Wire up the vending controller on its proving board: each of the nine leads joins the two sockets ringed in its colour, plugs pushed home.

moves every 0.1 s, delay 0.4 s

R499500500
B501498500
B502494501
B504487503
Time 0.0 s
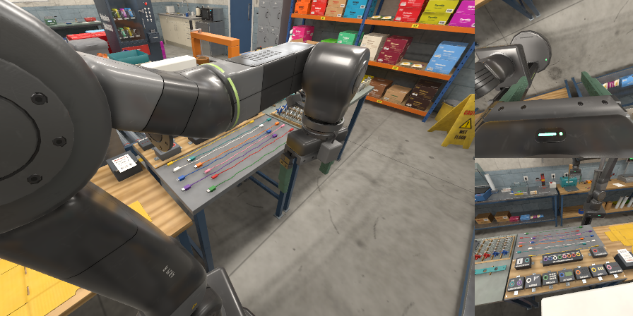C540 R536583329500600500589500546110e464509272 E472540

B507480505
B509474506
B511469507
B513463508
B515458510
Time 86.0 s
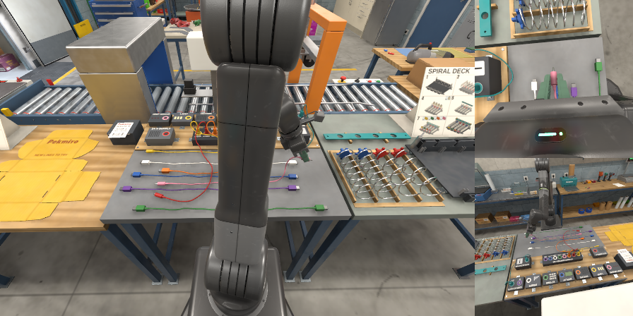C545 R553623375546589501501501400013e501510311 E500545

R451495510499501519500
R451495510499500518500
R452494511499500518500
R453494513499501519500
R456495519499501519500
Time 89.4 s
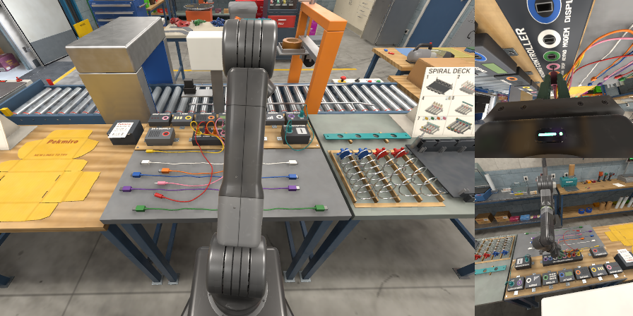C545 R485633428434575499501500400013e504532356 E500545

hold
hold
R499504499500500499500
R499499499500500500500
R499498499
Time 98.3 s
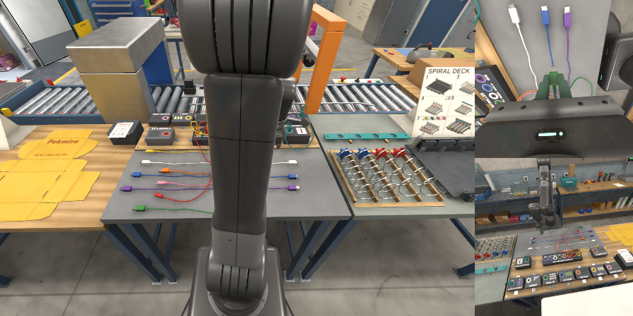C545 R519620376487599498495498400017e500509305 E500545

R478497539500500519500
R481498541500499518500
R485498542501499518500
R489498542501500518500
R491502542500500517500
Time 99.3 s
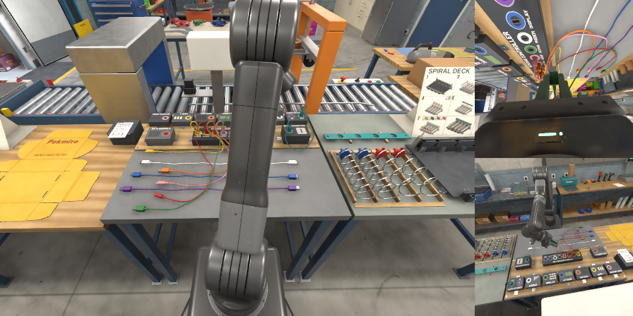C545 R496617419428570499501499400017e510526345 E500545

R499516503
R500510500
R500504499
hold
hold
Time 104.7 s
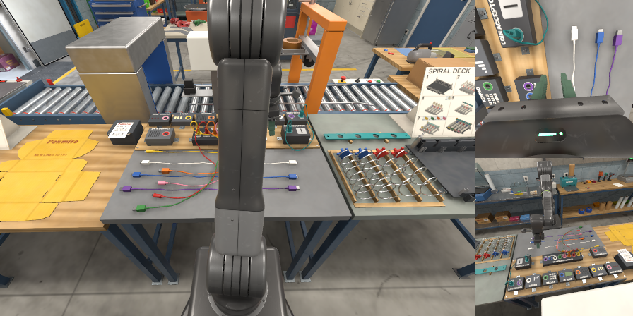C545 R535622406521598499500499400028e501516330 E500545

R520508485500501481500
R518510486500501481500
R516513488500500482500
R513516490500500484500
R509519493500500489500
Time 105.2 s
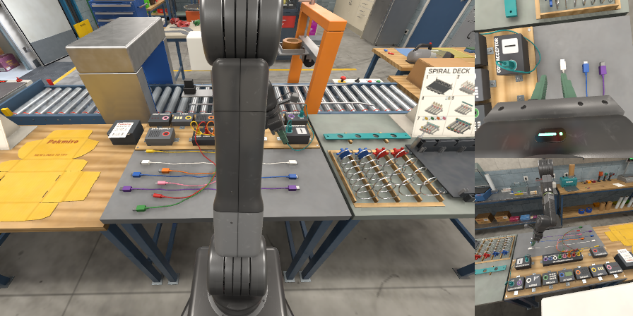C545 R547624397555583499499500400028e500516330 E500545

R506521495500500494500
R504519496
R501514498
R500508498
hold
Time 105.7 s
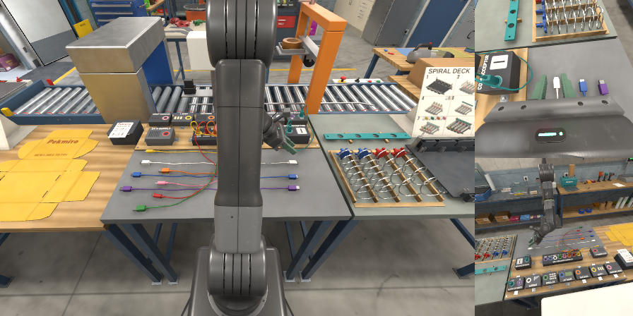C545 R554633392576565499498500400028e500522341 E500545

R500500499
hold
hold
hold
hold
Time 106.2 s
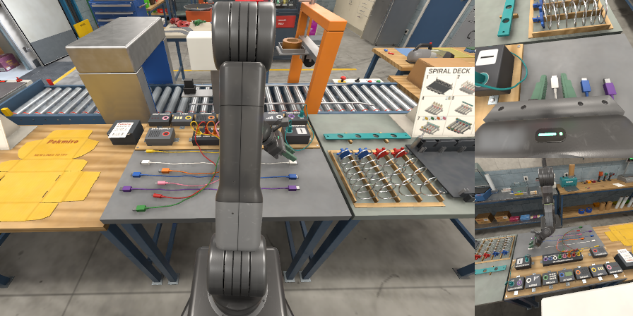C545 R554639391576565499498500400028e501524344 E500545

hold
R500504499500500499500
R499510499
R499516499
R500518499
R500514499
R500508499
R500503499
hold
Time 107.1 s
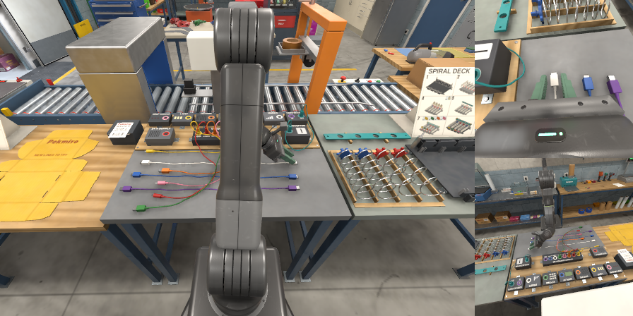C545 R554645391577564498498500400028e502528350 E500545

hold
R500499499501500500472
hold
R500499499500500500500
hold
hold
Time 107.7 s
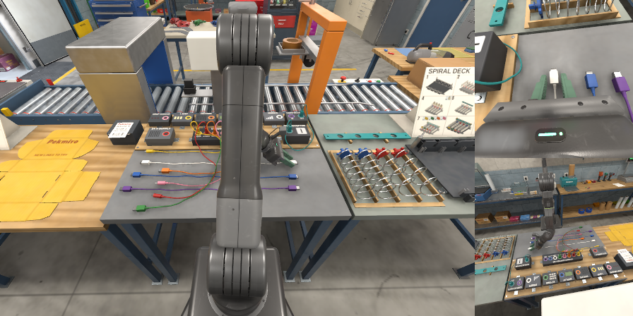C545 R554647391577564499498500400028e502529352 E500545

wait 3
R498494499
R496487499500500501500
R494479499500500503500
R492475499500500506500
R489475499500500510500
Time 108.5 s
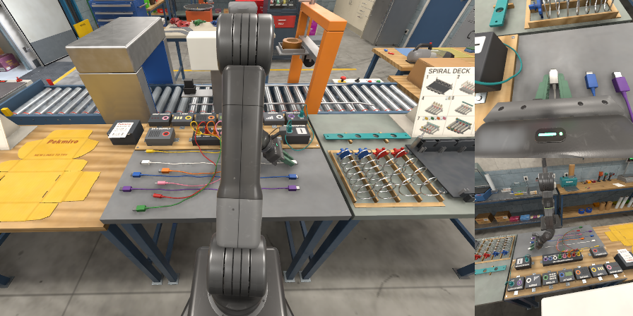C545 R554647391577564499498500400017e502529351 E500545

R486476499500500514500
R483477499500500517500
R481478499500500518500
R478480499500500518500
R475483499500500518500
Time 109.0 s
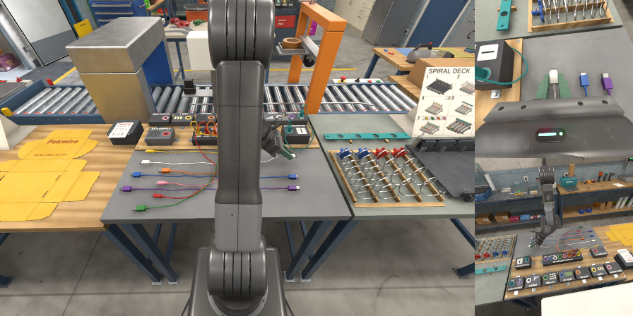C545 R550636391568573499499500400017e499519336 E500545

R472486499500500518500
R470488499499500518500
R469490500499500519500
R469491502500500519500
R470492506500500518500
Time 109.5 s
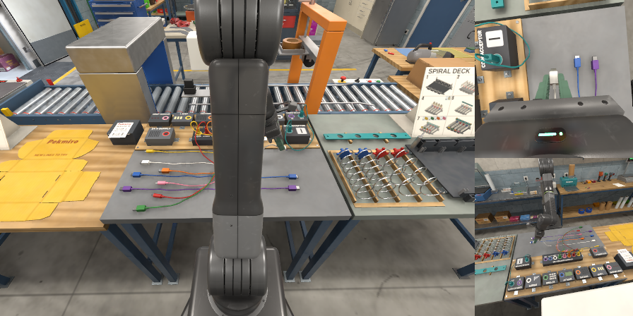C545 R538625391540592500499500400017e498513321 E500545

R471493510500500518500
R473495515500500519500
R477495519500500519500
R481496523499500519500
R485496525500500518500
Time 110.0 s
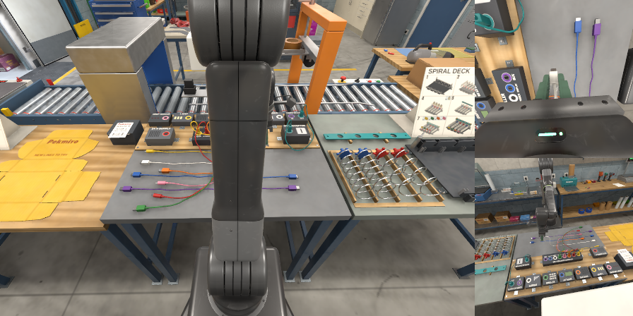C545 R521620393507600500500500400017e499512318 E500545

R488497526500500518500
R489498526500500518500
R490499527500500519500
R492500527500500518500
R493503526500500516500
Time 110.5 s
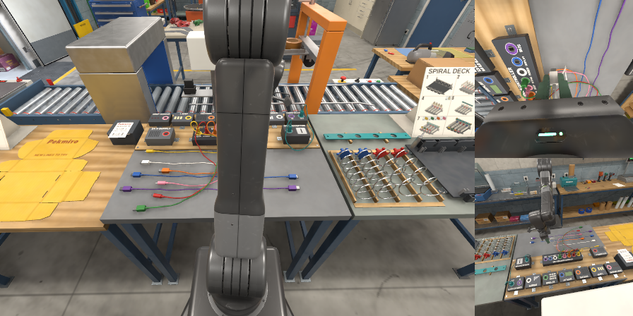C545 R510617406472596500500500400017e503516330 E500545

R493507525501500514500
R494513522501500510500
R496517517500500506500
R497519512500500503500
R498519507
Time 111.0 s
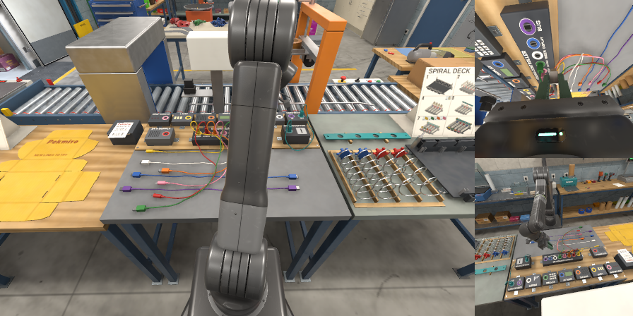C545 R505618421442582499501499400017e510526346 E500545

R499514502
R500508499
R500503499
hold
R499500499
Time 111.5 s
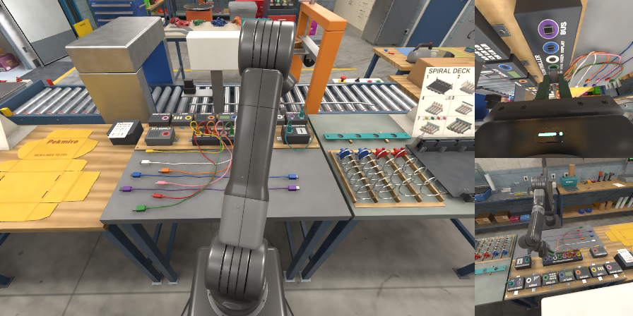C545 R504628428436577499501500400017e512533355 E500545

hold
hold
hold
hold
hold
hold
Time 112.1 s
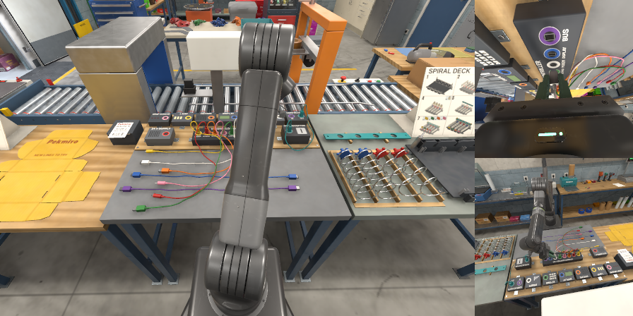C545 R504630428436577499501500400017e512533355 E500545

R499503499
R499507499
R498508499
R498506498
R499506499
R499509499
R499512499
R498514499500500500500
R498512499
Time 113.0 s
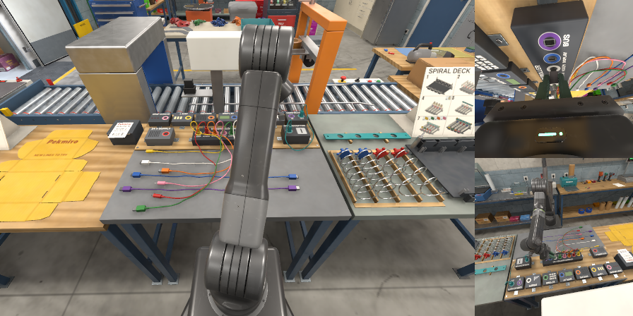C545 R503633428436577500501500400017e513535357 E500545

hold
hold
R499504499
R499499499500500500500
R499497499
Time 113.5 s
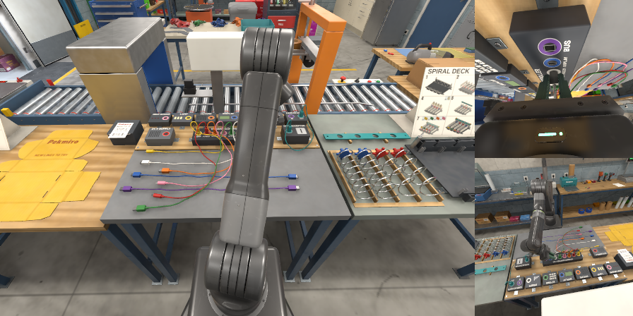C545 R503635429435576500501501400017e513536359 E500545

hold
hold
R499497499501500500511
hold
R500497499500500501500
hold
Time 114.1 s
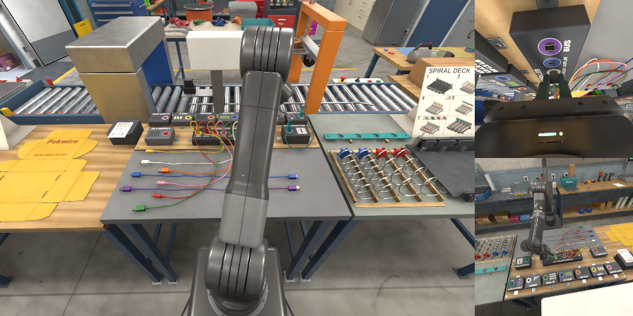C545 R503635428435576500501500400017e513535357 E500545

R502497499
R504491499
R508485498500500499500
R513481495500500496500
R516480491500500492500
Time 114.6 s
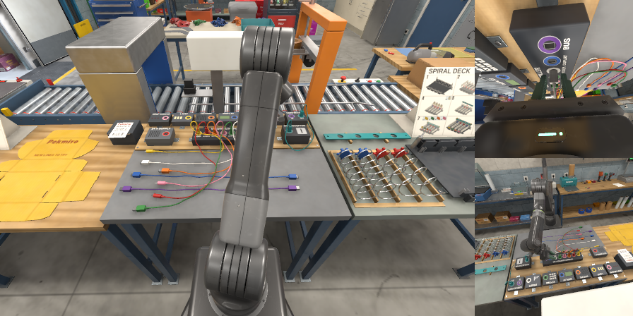C545 R503634428435576500501501400028e513535357 E500545

R518481488500500488500
R519485485500500484500
R519489482500500482500
R520492479500500481500
R520495477500501481500
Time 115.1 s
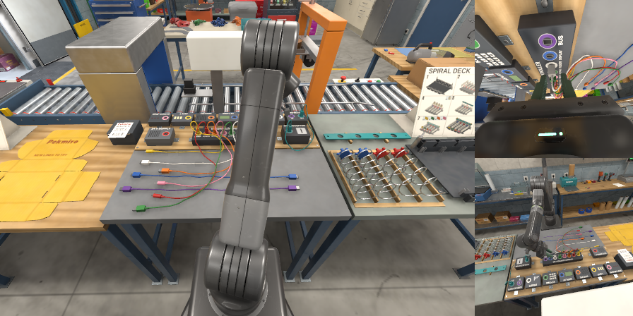C545 R510625426441581500501500400028e513529350 E500545

R519498475500501481500
R518500475500500481500
R517501475500500481500
R517501474500500481500
R518501474500500481500
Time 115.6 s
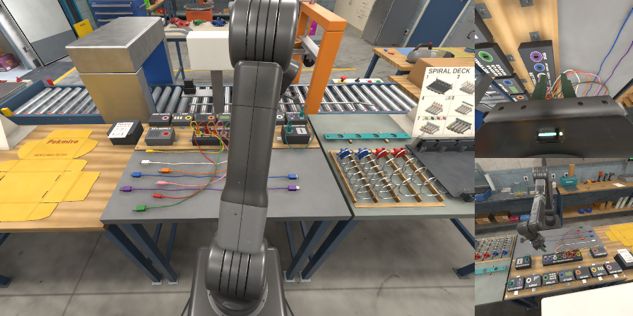C545 R521621415472596500500500400028e507520337 E500545

R518501474500500481500
R517500474500501481500
R517500474500501481500
R518500474500500481500
R518500475500500481500
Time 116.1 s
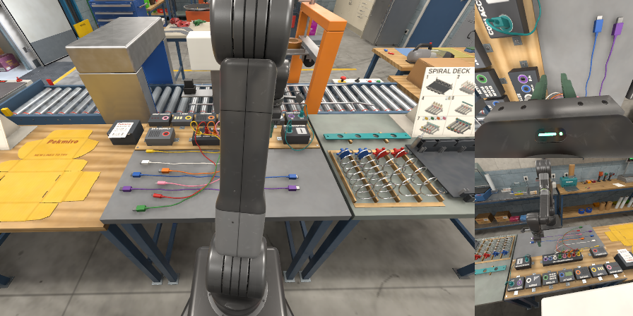C545 R531621401507600500500500400028e502514325 E500545

R517501475500501481500
R517504475500501481500
R517507476500500481500
R515510478499500481500
R513514481500500482500
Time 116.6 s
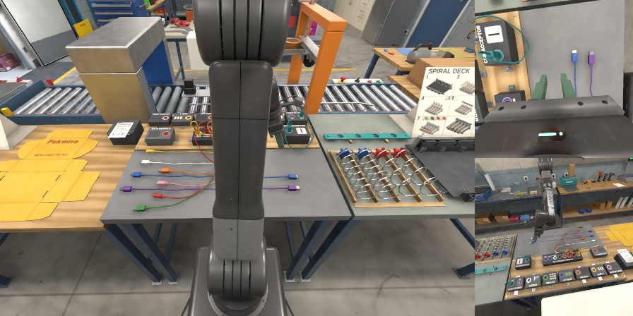C545 R541622388542591499499500400028e499512318 E500545

R511518484500500484500
R508521488500500489500
R505524493500500494500
R502521495500500497500
R501515497
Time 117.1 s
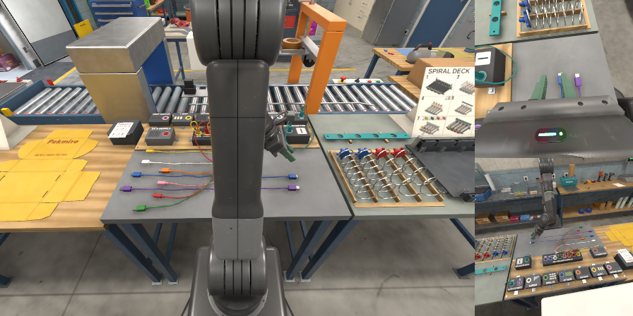C545 R549628376571571499498500400028e498514325 E500545

R501508498
hold
R500500500
hold
hold
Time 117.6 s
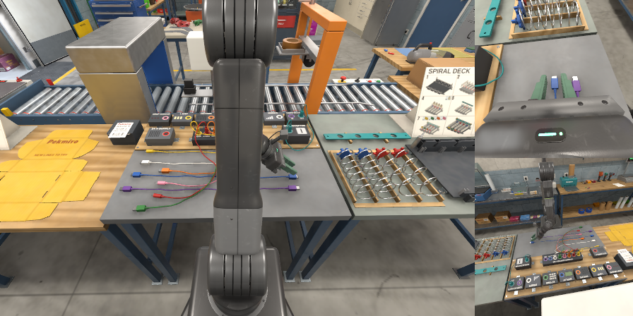C545 R551638373577564498498500400028e499519336 E500545

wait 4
R499504499
R499510499
R500516500
R500518500
R499514500
R499508499
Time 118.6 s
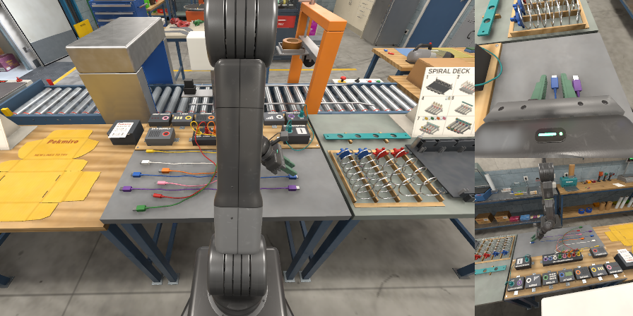C545 R551640373577564498498500400028e500520338 E500545

R500504499
R500501499
hold
R500499499501500500472
hold
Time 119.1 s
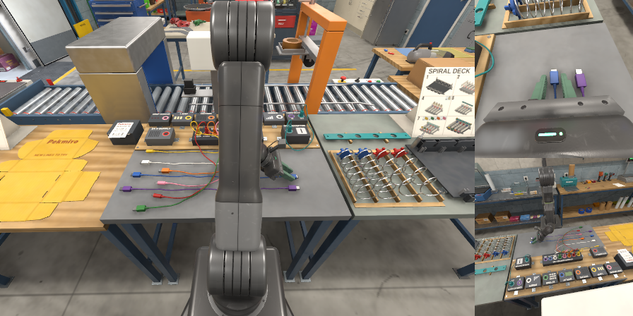C545 R550647373577564498498500400028e501524345 E500545

hold
hold
hold
hold
hold
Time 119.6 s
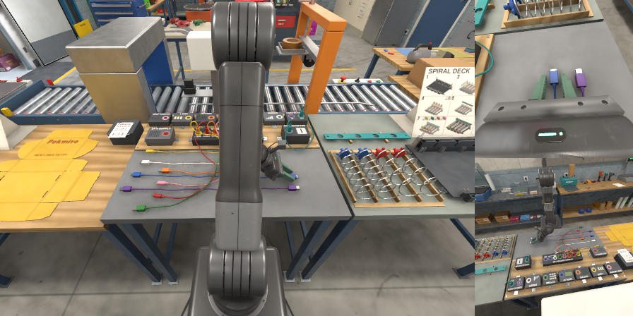C545 R551647373577564499498500400027e501524345 E500545

hold
R498493500
R497487501500500501500
R495480502500500503500
R494476503500500506500
R491475504500500511500
R490475504500500514500
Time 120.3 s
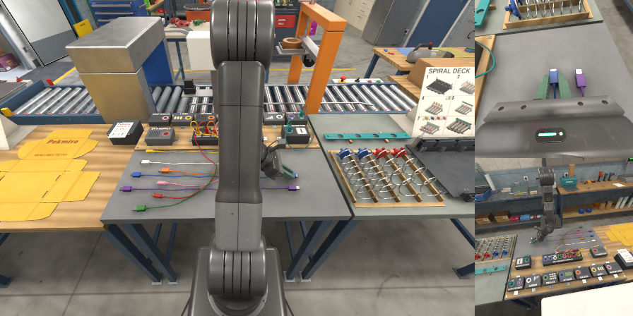C545 R550645373576565499498500400017e500522342 E500545

R488476506500500516500
R485478508499500517500
R482480509499500518500
R480481510500500518500
R478484512500500518500
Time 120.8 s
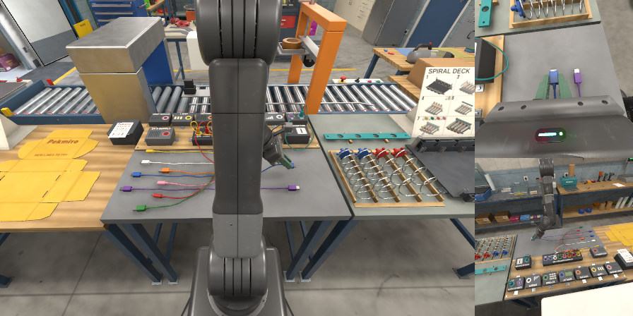C545 R545631376560580499498500400017e498513322 E500545

R477487514500500518500
R477490516500500519500
R478492519500499519500
R480493522500499518500
R481494523500500518500
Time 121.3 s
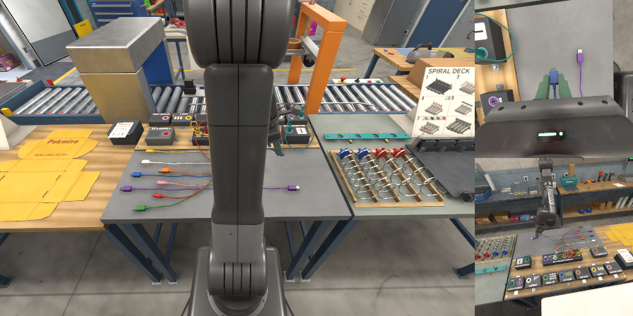C545 R534622383530595499499500400017e499510312 E500545

R484495524500500518500
R486496526500500518500
R488497527500500518500
R489498527500500518500
R490498526500500519500
